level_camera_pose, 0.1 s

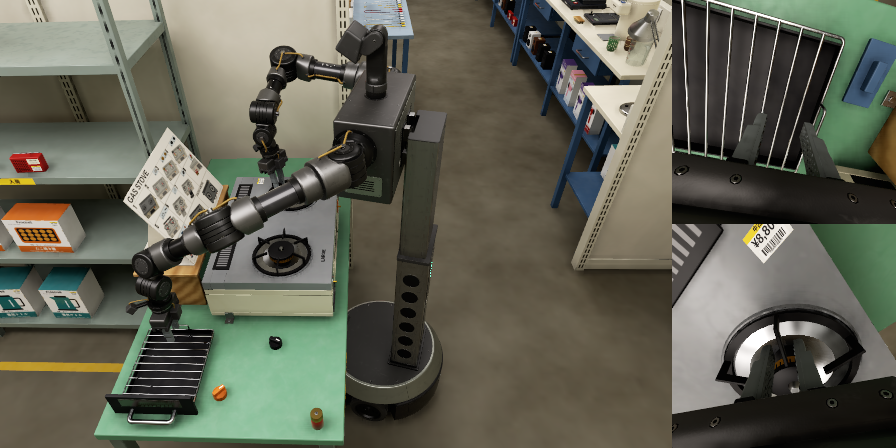R -250 1065 1476, 14 99 -9, 53 0 85, 23. L -539 1196 907, 0 100 0, 4 0 100, 40. Base. Camera 2120, -2 65 76, 100 4 0
R437766619514599491553500585023 L365799477500600500504500600040 B500500500

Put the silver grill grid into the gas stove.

R437762619 L366803478500600500504500600040
